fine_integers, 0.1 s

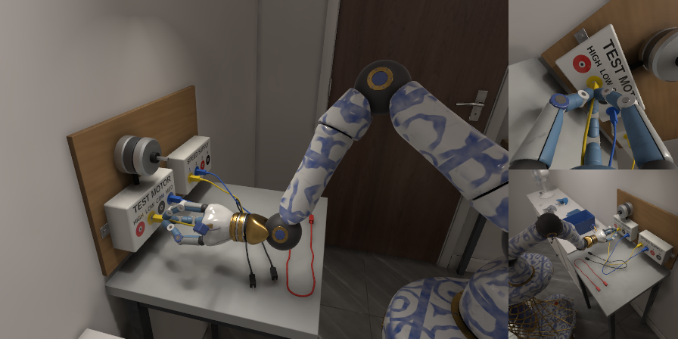R 673 168 112, 93 36 -9, 35 -80 49, 2, tips 0 -7 147, 6 4 146, -10 5 146. Camera 205 516 505, 52 -74 -43, -81 -58 2
67302,16846,11238,20269,9621,20523,170,0,-703,14669,636,441,14628,-1048,539,14646

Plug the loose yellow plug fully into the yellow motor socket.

68620,17419,11233,20257,9644,20535,855,0,980,13793,-1174,-683,13371,1053,-644,13356
